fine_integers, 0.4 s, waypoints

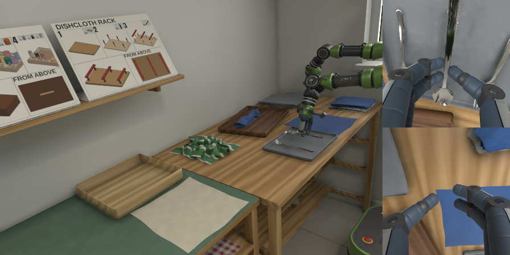R 594 -178 129, -2 -1 -100, -100 0 2, 20, tips 0 -19 146, 12 18 146, -12 18 146. L 423 284 53, 15 -13 -98, -6 99 -14, 4, tips 0 11 145, 12 -10 146, -12 -10 147. Base. Camera -188 1542 635, 70 -63 -35, -70 -71 -12
59432,-17792,12922,22035,-22074,-164,1996,0,-1924,14551,1152,1774,14647,-1151,1791,14640,42288,28367,5273,-1072,29866,-2018,366,0,1065,14504,1151,-1038,14633,-1152,-984,14671,0,0,0

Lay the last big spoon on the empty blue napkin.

59441,-17793,12917,22038,-22049,-190,2038,0,-1872,14503,1152,1810,14658,-1151,1827,14651,45147,20438,7200,5980,29346,-1855,0,0,625,14280,1151,-654,14505,-1152,-584,14526,15,-4,0
